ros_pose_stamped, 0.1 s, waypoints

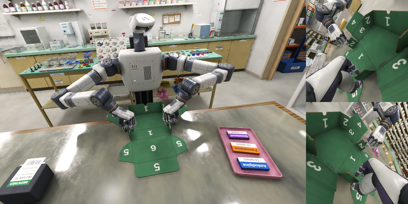R 482 -103 60, 24 1 -97, 0 100 1, 9, tips 16 30 124, 16 63 125, 7 43 74, -10 40 66, -22 40 59. L 473 123 61, 24 1 -97, -8 100 -1, 9, tips 15 -30 124, 16 -64 125, 6 -43 74, -10 -41 66, -21 -39 59. Base. Camera 1041 -15 569, -84 7 -53, 12 99 -5
right_pose: {position: {x: 0.4825, y: -0.1027, z: 0.0603}, orientation: {x: 0.003, y: 0.992, z: 0.005, w: 0.122}}
right_gripper: {position: 0.0085}
right_thumb: {thumb_x: 0.0156, thumb_y: 0.0297, thumb_z: 0.1238}
right_index: {index_x: 0.0155, index_y: 0.0633, index_z: 0.1249}
right_middle: {middle_x: 0.0067, middle_y: 0.0432, middle_z: 0.0738}
right_ring: {ring_x: -0.0098, ring_y: 0.0403, ring_z: 0.0656}
right_little: {little_x: -0.0217, little_y: 0.0396, little_z: 0.0592}
left_pose: {position: {x: 0.4734, y: 0.1231, z: 0.0606}, orientation: {x: -0.038, y: 0.992, z: 0.000, w: 0.119}}
left_gripper: {position: 0.0086}
left_thumb: {thumb_x: 0.0152, thumb_y: -0.0298, thumb_z: 0.1238}
left_index: {index_x: 0.0155, index_y: -0.0637, index_z: 0.1252}
left_middle: {middle_x: 0.0063, middle_y: -0.0433, middle_z: 0.0739}
left_ring: {ring_x: -0.0100, ring_y: -0.0406, ring_z: 0.0658}
left_little: {little_x: -0.0213, little_y: -0.0388, little_z: 0.0594}
base: {forward: 0.0000, left: 0.0000, turn_left: 0.000}

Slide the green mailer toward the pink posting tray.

right_pose: {position: {x: 0.4823, y: -0.1028, z: 0.0595}, orientation: {x: 0.009, y: 0.992, z: 0.006, w: 0.122}}
right_gripper: {position: 0.0099}
right_thumb: {thumb_x: 0.0146, thumb_y: 0.0279, thumb_z: 0.1247}
right_index: {index_x: 0.0154, index_y: 0.0651, index_z: 0.1251}
right_middle: {middle_x: 0.0066, middle_y: 0.0431, middle_z: 0.0733}
right_ring: {ring_x: -0.0099, ring_y: 0.0410, ring_z: 0.0661}
right_little: {little_x: -0.0210, little_y: 0.0393, little_z: 0.0577}
left_pose: {position: {x: 0.4732, y: 0.1232, z: 0.0598}, orientation: {x: -0.040, y: 0.992, z: 0.000, w: 0.120}}
left_gripper: {position: 0.0098}
left_thumb: {thumb_x: 0.0154, thumb_y: -0.0285, thumb_z: 0.1245}
left_index: {index_x: 0.0155, index_y: -0.0649, index_z: 0.1259}
left_middle: {middle_x: 0.0063, middle_y: -0.0433, middle_z: 0.0749}
left_ring: {ring_x: -0.0098, ring_y: -0.0401, ring_z: 0.0662}
left_little: {little_x: -0.0212, little_y: -0.0397, little_z: 0.0591}
base: {forward: 0.0000, left: -0.0001, turn_left: 0.000}
